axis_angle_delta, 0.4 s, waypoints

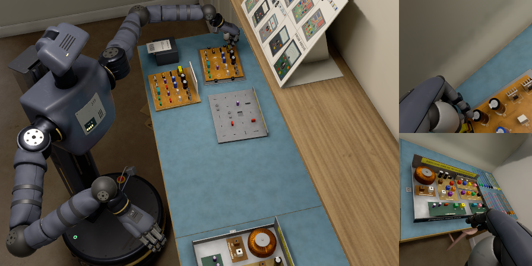R 544 -277 225, 0 0 -100, 100 0 0, 96, tips 15 -12 123, 21 106 124, 4 106 125, -13 107 122, -28 104 102. L 292 787 85, 0 0 -100, -80 -60 0, 0, tips 8 -48 121, 19 -44 123, 6 -43 69, -10 -41 61, -21 -40 55. Base. Camera 1069 -728 1486, -35 53 -77, 87 50 -6

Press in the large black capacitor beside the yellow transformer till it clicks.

right position: 0.0 0.0 -0.1
left position: 0.1 -0.3 -1.2; rotation: 0.72 -0.67 0.16 0.1; thumb: 0.5 0.4 0.1; index: 0.1 -0.6 0.2; middle: 0.0 -0.1 0.0; ring: 0.0 0.0 0.0; little: 0.1 -0.1 0.0
base: 0.0 0.0 0.0
